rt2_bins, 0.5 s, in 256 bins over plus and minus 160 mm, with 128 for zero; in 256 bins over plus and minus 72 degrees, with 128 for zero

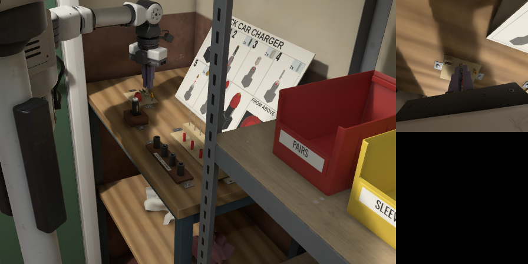R 868 171 898, -1 0 -100, -4 -100 0, 5. Base. Camera -182 -533 1447, 78 39 -49, 47 -88 5

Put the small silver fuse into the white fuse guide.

0 103 118 184 128 128 128 240 128 128 128
